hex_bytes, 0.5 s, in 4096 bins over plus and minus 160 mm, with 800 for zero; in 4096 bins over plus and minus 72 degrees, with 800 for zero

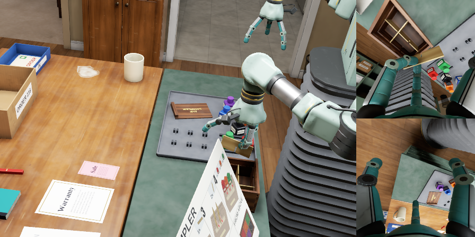R 402 615 1497, 0 100 0, -25 0 -97, 142, tips 0 -82 147, 71 41 147, -71 41 147. L 250 699 921, 2 100 -2, -93 2 36, 67, tips 0 112 126, 6 1 142, -7 0 143. Base. Camera 1635, 5 56 82, 100 -10 0

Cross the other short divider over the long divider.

8008008008008008000008008008008008008008008008008CA74989F7EA7F0700808800800800800800800800800800800800800
